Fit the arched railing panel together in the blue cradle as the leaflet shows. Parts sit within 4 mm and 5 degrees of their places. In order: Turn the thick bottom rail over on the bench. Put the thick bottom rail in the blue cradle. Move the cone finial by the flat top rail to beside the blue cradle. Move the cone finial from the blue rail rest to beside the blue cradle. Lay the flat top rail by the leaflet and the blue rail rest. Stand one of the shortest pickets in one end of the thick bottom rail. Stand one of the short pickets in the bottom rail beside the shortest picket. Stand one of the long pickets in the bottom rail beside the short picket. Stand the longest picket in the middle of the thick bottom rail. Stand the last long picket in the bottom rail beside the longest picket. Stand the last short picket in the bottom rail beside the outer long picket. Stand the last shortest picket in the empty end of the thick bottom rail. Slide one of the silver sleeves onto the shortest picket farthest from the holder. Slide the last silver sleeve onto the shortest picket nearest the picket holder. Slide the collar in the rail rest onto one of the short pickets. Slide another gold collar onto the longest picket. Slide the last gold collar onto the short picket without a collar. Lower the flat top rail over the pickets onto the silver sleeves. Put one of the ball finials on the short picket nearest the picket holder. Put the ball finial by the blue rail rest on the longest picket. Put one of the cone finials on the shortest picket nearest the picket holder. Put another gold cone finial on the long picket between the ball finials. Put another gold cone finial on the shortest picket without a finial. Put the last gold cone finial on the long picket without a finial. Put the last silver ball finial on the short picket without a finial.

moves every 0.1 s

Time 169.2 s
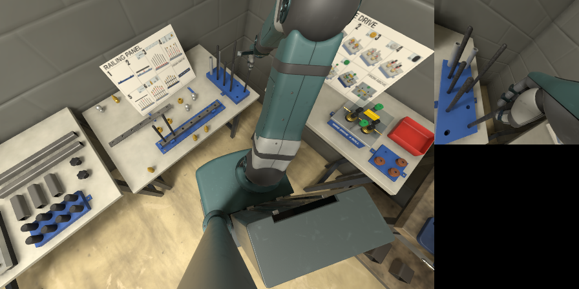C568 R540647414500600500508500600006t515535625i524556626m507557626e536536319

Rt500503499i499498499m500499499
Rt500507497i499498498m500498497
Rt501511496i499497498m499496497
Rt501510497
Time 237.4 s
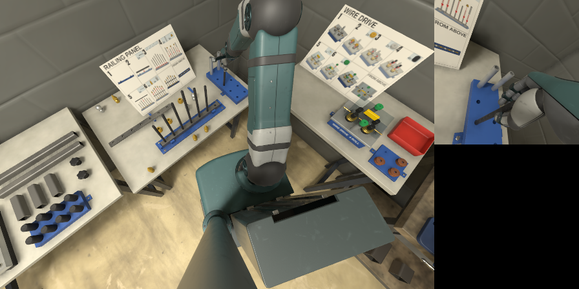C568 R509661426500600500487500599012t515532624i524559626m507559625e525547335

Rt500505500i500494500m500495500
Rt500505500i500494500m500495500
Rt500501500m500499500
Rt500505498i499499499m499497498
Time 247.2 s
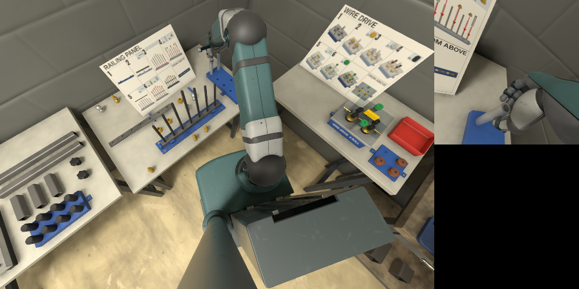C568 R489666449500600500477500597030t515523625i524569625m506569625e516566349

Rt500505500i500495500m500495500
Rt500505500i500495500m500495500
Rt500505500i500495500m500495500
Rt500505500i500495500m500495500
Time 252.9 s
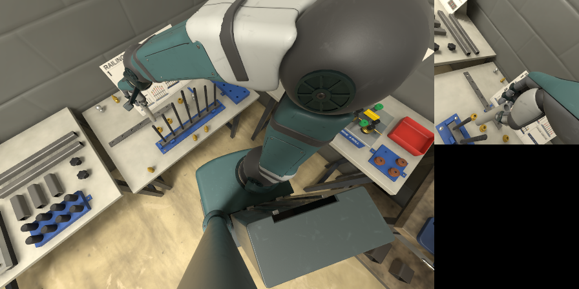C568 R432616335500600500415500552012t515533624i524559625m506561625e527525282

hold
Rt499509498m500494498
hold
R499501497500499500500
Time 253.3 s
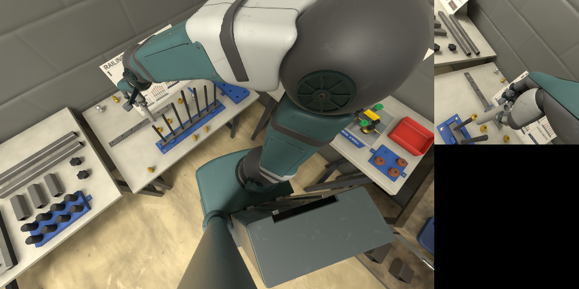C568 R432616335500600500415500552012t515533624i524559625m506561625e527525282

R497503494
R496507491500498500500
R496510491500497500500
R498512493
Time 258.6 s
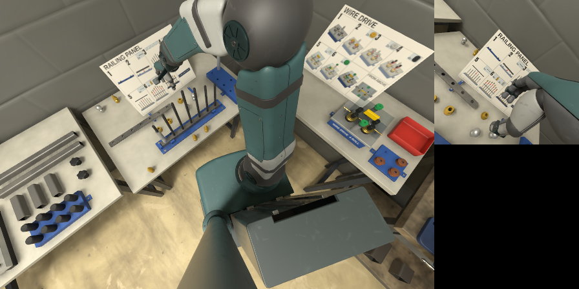C568 R448635378504600502434501575049t515514625i524579625m507579625e514530301

R534510551501511499500
R535512549501511499500
R537513548501510500500
R537513548502510500500
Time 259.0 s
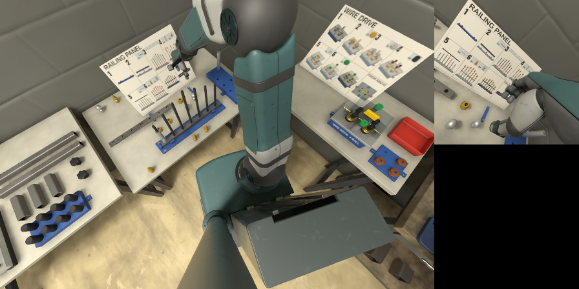C568 R462639397505600501445501584049t515514625i524579625m507579625e513534311

R537513548502510500500
R535513549501510500500
R534512550501510500500
R533512551501510501500
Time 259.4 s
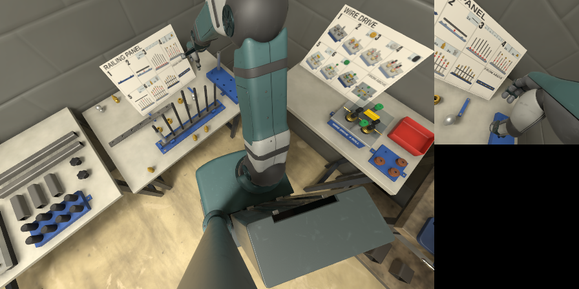C568 R475644417504600502458501591049t515514625i524579625m507579625e514540323

R533512551500510501500
R532512550500510501500
R532513550501510502500
R533513549501510502500
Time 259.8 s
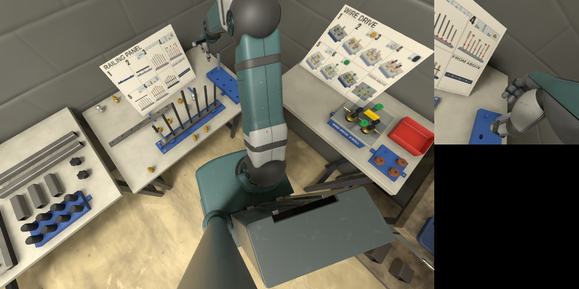C568 R487649437503600500471500596049t515514625i524579625m507579625e517549335

R533514549500510502500
R532514547500509502500
R530515544501508501500
R523515532501506501500
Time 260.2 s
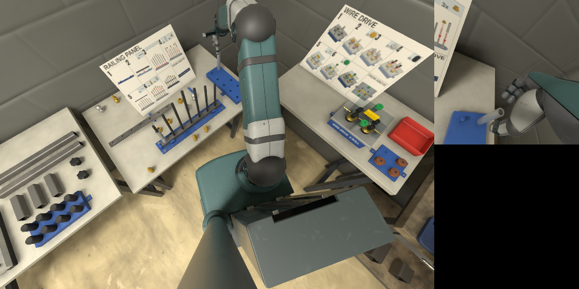C568 R497653453501600499482501598049t515514625i524579625m507579625e520562347

R514514520
R506509509
R503504503501501500500
R501501500
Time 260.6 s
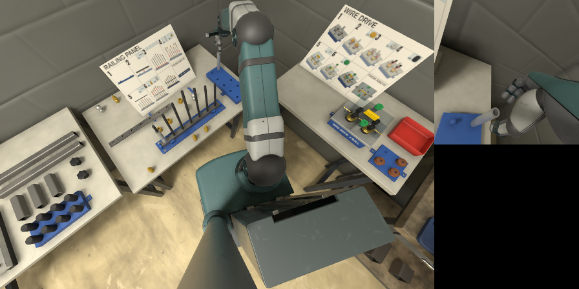C568 R501657459500600500485500599049t515514625i524579625m507579625e521568351

hold
R500502500t500507500i500495500m500495500
R500509501
R499518501m500495500
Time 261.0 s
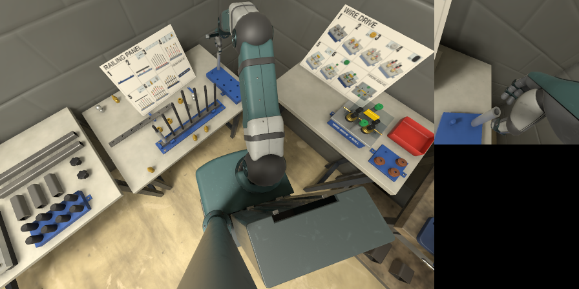C568 R501659459500600500485500599040t515520625i524575625m507575625e521569352

R499522501t500505500i500496500m500495500
R499521500t500505500i500496500m500495500
R500513499i500496500m500495500
Rt500505500i500496500m500495500
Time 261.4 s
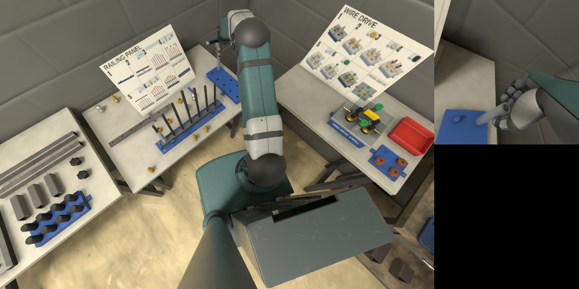C568 R501667459500600500485500599030t516525625i524570625m507569625e521573354

R500500500t500505500i500496500m500495500
Rt499505500i500496500m500495500
Rt499505500i500496500m500495500
Rt500505500i500496500m500495500
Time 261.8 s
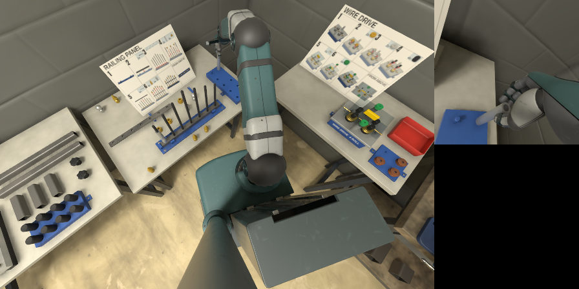C568 R501667459500600500485500599019t515530625i524565625m507563625e521573354

Rt500505500i500496500m500495500
Rt500501500i500496501m500497500
Ri500496500m500500499
Ri500495500
Rt500504499i500498499m500498499
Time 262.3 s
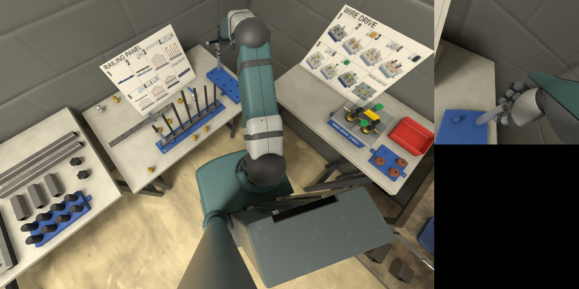C568 R501666459500600500485500599015t515531625i524561626m507561625e521573354

Rt501509498i499497499m500496499
Rt501511497i499497499m500495499
Ri499496499
R500499500
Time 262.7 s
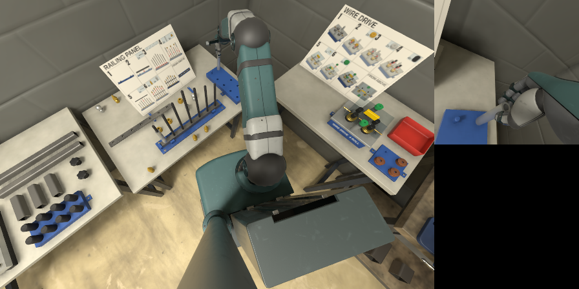C568 R501666459500600500485500599013t515533625i524561626m507561625e521573354

R500495500i499495498m499495498
R500489500500500500500
R500481500t501510497m499494498
R500476499i499495499
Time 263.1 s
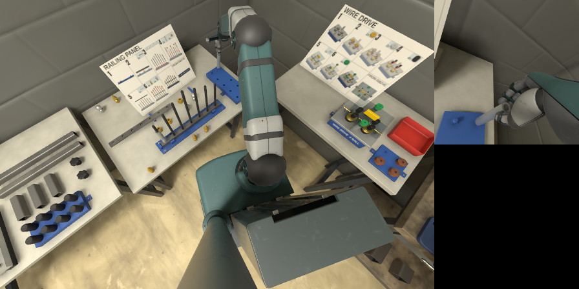C568 R501661459500600500485500599012t515533625i524560625m506560625e521571353

R500475494t501511497
R500476488
R500482477500499500500t500511497i499494498
R500489467
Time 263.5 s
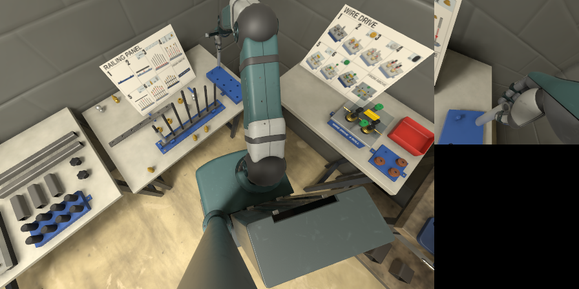C568 R501653452500600501484499599012t516533625i524560626m506560626e522562347

R500497461500499500500
R500501460
R500504467499499500500
R500503477
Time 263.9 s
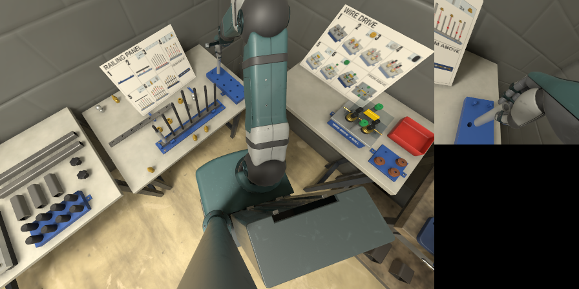C568 R501654438500600501483499599012t515533625i524560625m506560626e522551339

R500502488
hold
hold
hold
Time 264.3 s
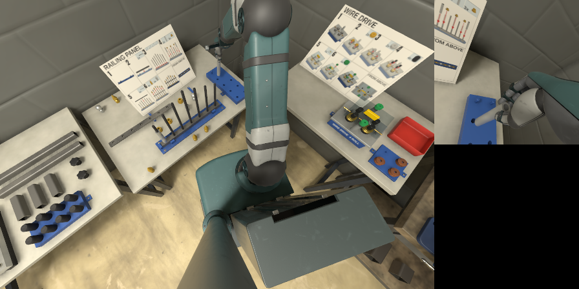C568 R501654436500600500483500599012t515533625i524560625m506560626e522550337

R500496496
R500491491500499500500
R499485484
R499480478500499500500
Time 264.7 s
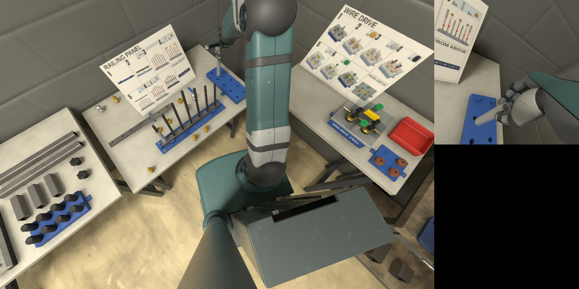C568 R501650431500600500482500598012t515533625i524560625m506560626e523547334

R499475471499498500500
R498470466t499511496m500494497
R498467463500498500500
R497466462500498500500
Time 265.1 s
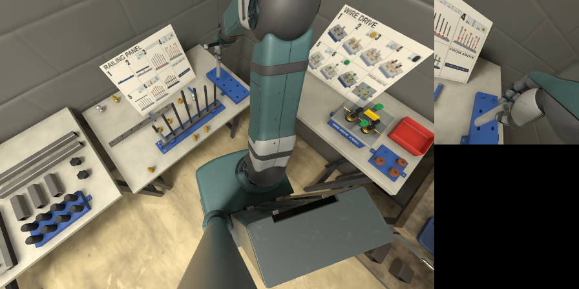C568 R501639417500600501480499598012t515533624i524560625m506560625e524537321

R498466461499498500500
R498466462499498500500
R498466462499498500500
R497468464499498500500
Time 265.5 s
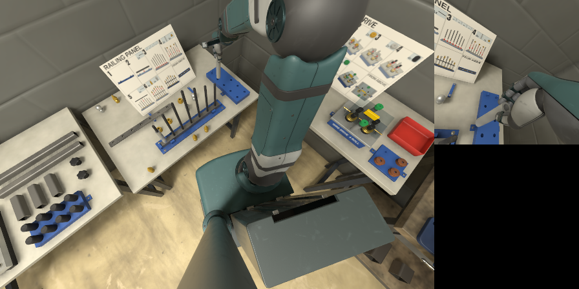C568 R500625402500600501477499597012t514533624i524560625m506560625e527529303

R498472469499498500500
R498477475
R499484482499499500500
R499489488
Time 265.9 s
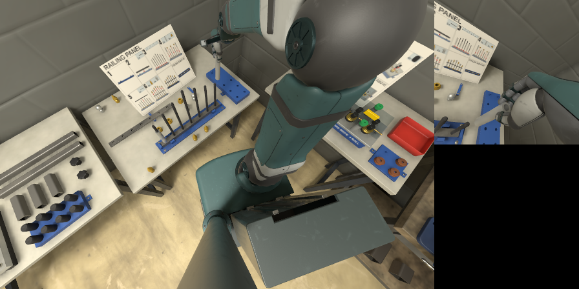C568 R500617392500600500475500597012t514533624i524560625m506560625e530526289

R499494494
R499497498
hold
hold
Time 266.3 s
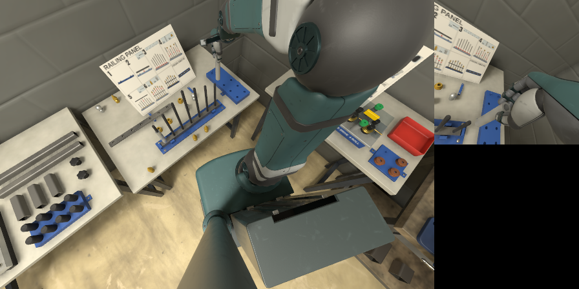C568 R499616391500600500475500597012t514533624i524560625m506560625e530525287

R497501498500499500500
R494504496500498500500
R492507495500498500500
R492510495500498500500
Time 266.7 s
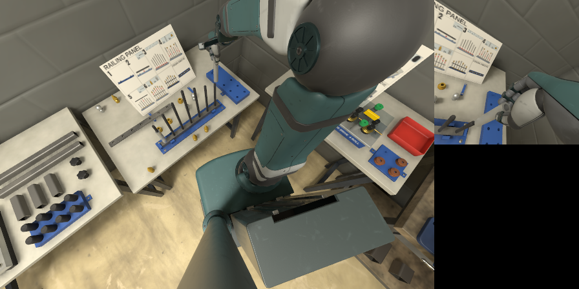C568 R497618390500600500473500596012t514533624i524560625m506560625e530525287

R494511496500498500500
R497511498
R499508499
R500506499
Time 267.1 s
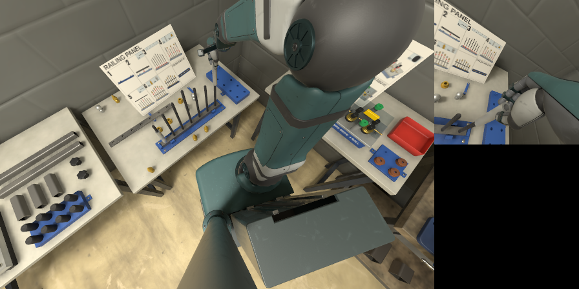C568 R496622389500600500472500596012t514533624i524560625m506560625e529526289

hold
hold
hold
R500513499
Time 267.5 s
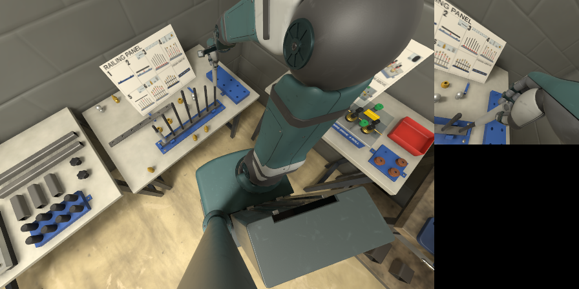C568 R496623389500600500472500596012t514533624i524560625m506560625e529526289

R500529498
R500545498
R500552498
R500557498
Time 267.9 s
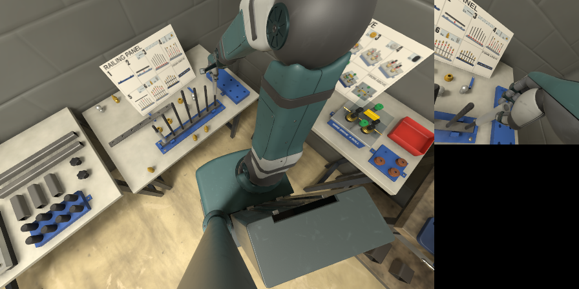C568 R496639388500600500472500596012t514533624i524560625m506560625e527528299

R500556499
R500550499
R501541499
R501529499
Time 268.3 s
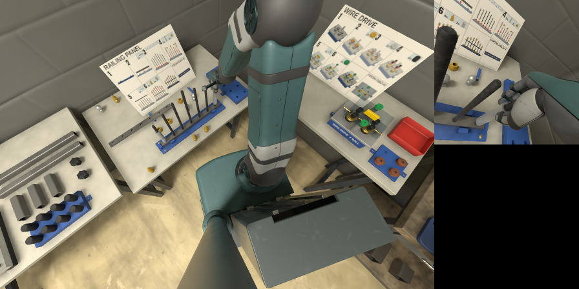C568 R496661388500600500472500596012t514533624i524560625m506560625e522534314

R500518500
R500508500
hold
hold
hold
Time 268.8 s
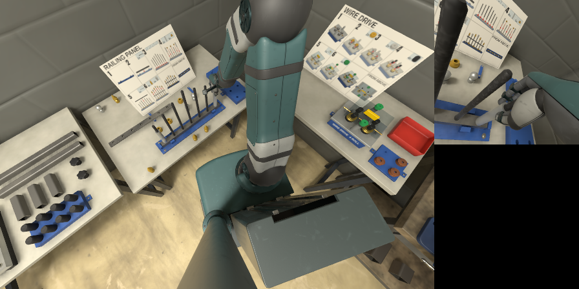C568 R496665388500600500472500596012t514533624i524560625m506560625e521536319

R500500500t500508498i499496499m500496498
Rt500503500i500499500m500498500
Rt500499500i500501500m500501500
R500499500t500497500i500503500m500503500
Rt500495500i500505500m500505500
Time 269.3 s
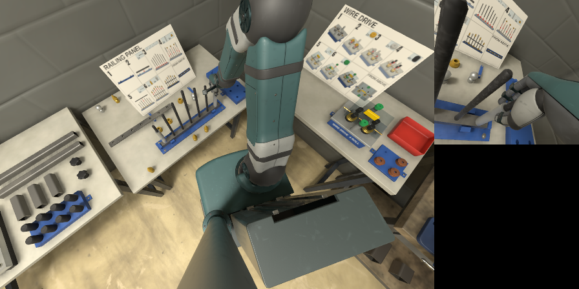C568 R496665388500600500472500596016t514531625i524561625m506562626e521536319

Rt501487499i500514499m500514499
Rt501489500i500512500m500511500
Rt501493500
Rt500498500
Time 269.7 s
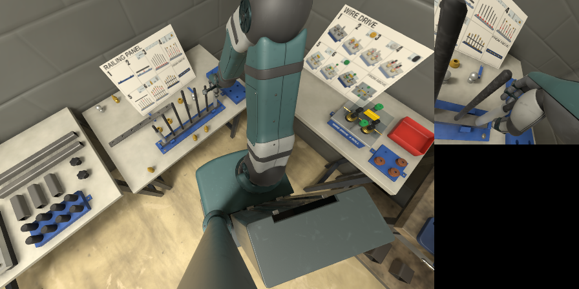C568 R496665388500600500472500596039t515519624i524574625m506574625e521536319

hold
hold
hold
R500489500
R500477500
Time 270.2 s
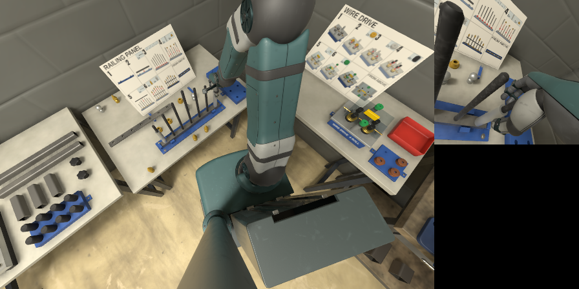C568 R496662388500600500472500596040t515519624i524574625m506574625e521536317

R500465500
R500460500
R500463500
R500472500
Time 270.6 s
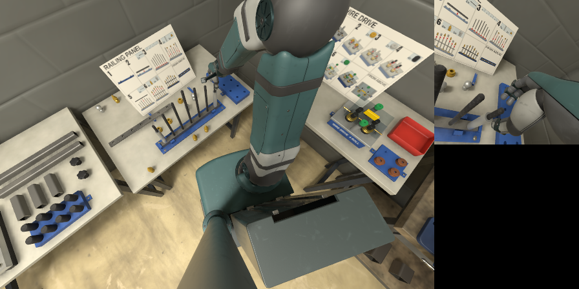C568 R496647388500600500472500596040t515519624i524574625m506574625e524530306

R500484500
hold
hold
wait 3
Rt500497501i499504501m500496498
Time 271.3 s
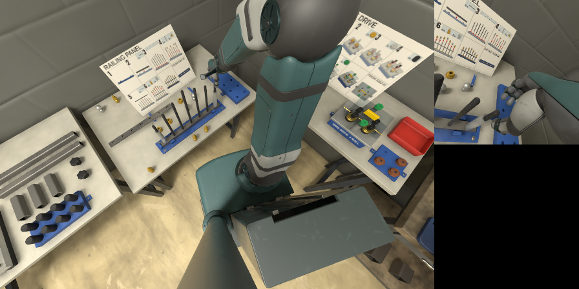C568 R496645388500600500472500596040t515519624i524574625m506574625e525529303

Rt500487502i497515502m499483487
Rt500477501i494524500m499471467
Rt500474498i494522498m500476458
Rt500481497i494517497m501488465
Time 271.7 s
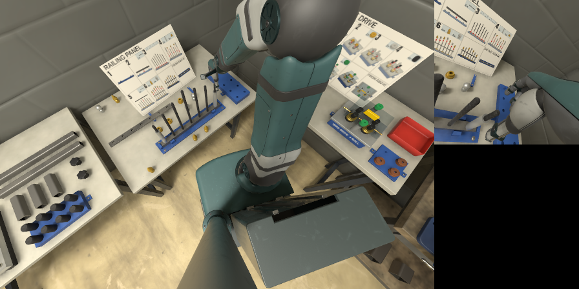C568 R496645388500600500472500596058t515498626i519597626m505546594e525529303

Rm501498485
Rt500495499m501499494
Rm500500496
R498500502t500505501i499495501
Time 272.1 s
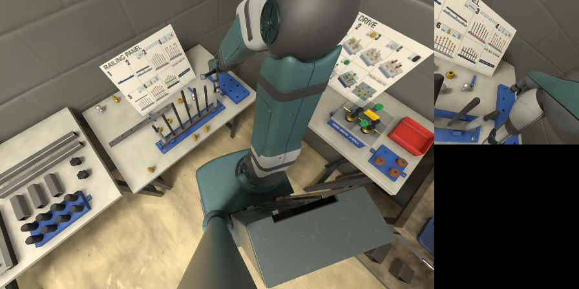C568 R496645388500600500472500596071t515488623i516604624m506543576e525529303

R489501510498498499500t500513501i499487501m500500498
R478502520496496498500t500514501i500487500
R466507528493494498500t500511500i500492499
R456514530492493497500i500491499
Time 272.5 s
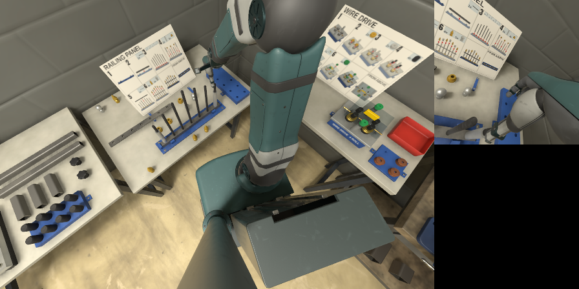C568 R488646395502600494467506594049t515503626i515590625m506544574e521532310

R452524523493492498500t500504498i500494500
R452532513495492498500t500510500i500494501
R453536504496492499500t500506500i500495500
R453538500496492499500t500505500
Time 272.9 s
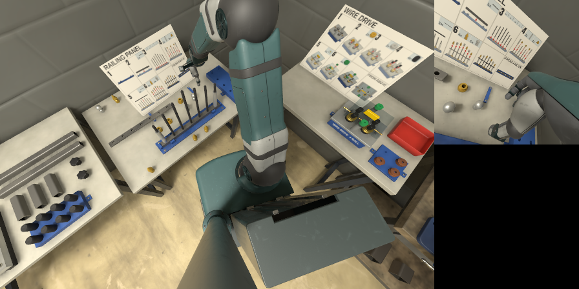C568 R469658401507599486457516589038t515510624i515583626m506544574e510543325

R453539500497492499500t501500500i500499500
R453541500497492499500t501507500i501494500m500500499
R456542500497493498500t500502500i500499500m500500499
R460542500497494498500t500505500i501494500
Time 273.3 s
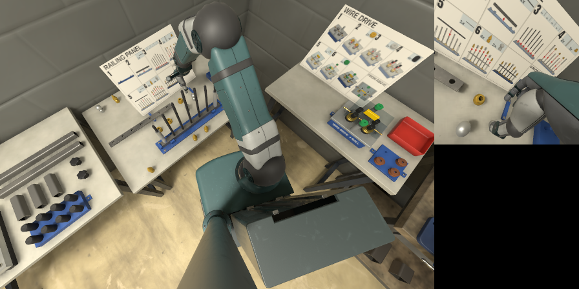C568 R453672401511598482449521583032t516514624i515578625m506544574e498557334

R471537500499496499500t500499500i500503500m500500501
R482530499500497500500t500499500m500500501
R492517499
R497506499
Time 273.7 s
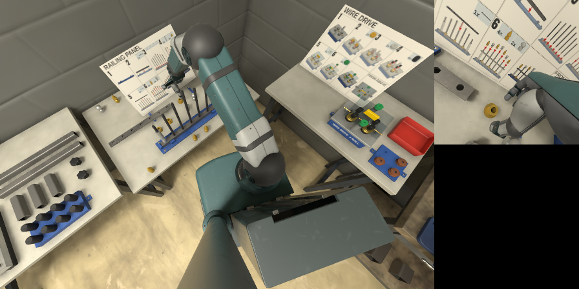C568 R443686401514597480444524579033t515514624i515580625m506544574e491567338

hold
hold
R500510500t500505500i500495500
R499520501
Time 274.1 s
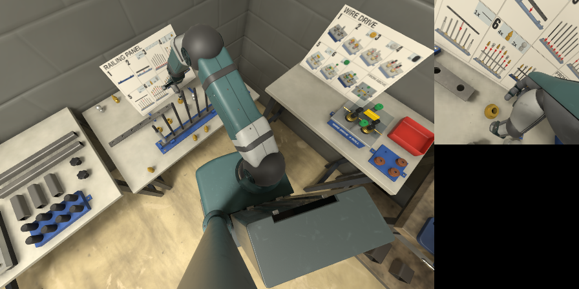C568 R443688401514597481444524580032t515514624i515580625m506544574e490568339

R499525501t500505500i500495500
R500523500t500504500i500495500
R500514500t500504500i500495500
Rt500504500i500495500
